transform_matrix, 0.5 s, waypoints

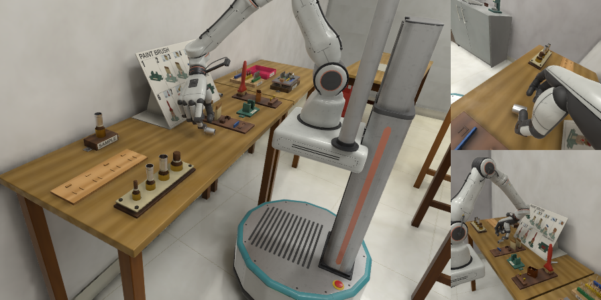R 425 240 37, -30 -4 -95, -19 98 2, 25, tips 24 34 155, 24 99 156, 9 62 105, -14 57 93, -30 56 84. Base. Camera -83 1166 535, 36 -79 -49, -89 -45 8
matrix: -0.935 -0.191 -0.299 0.425 -0.188 0.981 -0.039 0.240 0.301 0.019 -0.953 0.037; gripper: 0.025; thumb: 0.024 0.034 0.155; index: 0.024 0.099 0.156; middle: 0.009 0.062 0.105; ring: -0.014 0.057 0.093; little: -0.030 0.056 0.084
base: 0.000 0.000 0.000

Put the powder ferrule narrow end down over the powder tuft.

matrix: -0.929 -0.234 -0.285 0.426 -0.224 0.972 -0.067 0.229 0.293 0.002 -0.956 0.025; gripper: 0.024; thumb: 0.024 0.035 0.155; middle: 0.009 0.062 0.104
